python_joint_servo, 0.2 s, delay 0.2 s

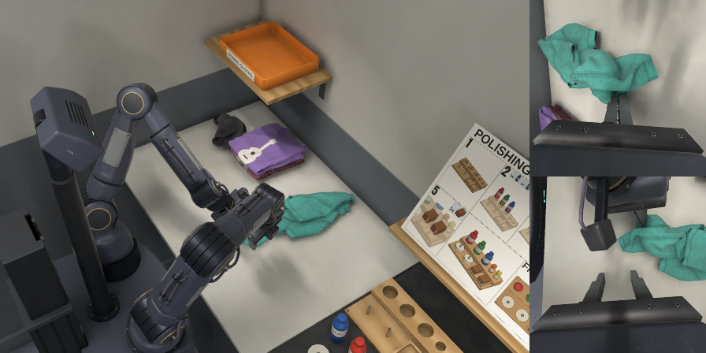R joints -7 17 12 107 -15 57 -79, 415 -112 112, 5 21 -98, 96 25 11, 46. L joints -11 35 27 121 -93 43 18, 458 21 35, 57 -7 -82, -82 -5 -57, 2. Torso joints 400. Base. Camera -161 -943 1404, 40 57 -72, 83 -55 3
right.servo_j([-0.117, 0.289, 0.211, 1.865, -0.254, 1.000, -1.382])
right.gripper.move(0.046)
left.servo_j([-0.193, 0.618, 0.469, 2.109, -1.626, 0.752, 0.309])
left.gripper.move(0.002)
torso.move(0.400)
base.move(0.000, 0.000, 0.000)

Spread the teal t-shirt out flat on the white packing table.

left.servo_j([-0.194, 0.604, 0.476, 2.106, -1.599, 0.754, 0.286])
left.gripper.move(0.001)
